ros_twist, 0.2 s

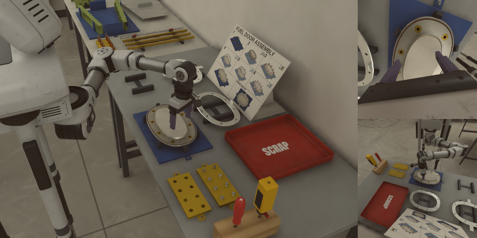R 645 25 933, -7 1 -100, -88 -47 5, 90. Base. Camera 191 -951 1788, 33 71 -62, 91 -41 1

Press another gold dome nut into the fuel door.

twist: {linear: {x: -0.010, y: 0.008, z: -0.002}, angular: {x: -0.08, y: 0.07, z: -0.68}}
gripper: {position: 0.090}
cmd_vel: {linear: {x: 0.000, y: 0.000}, angular: {z: 0.00}}
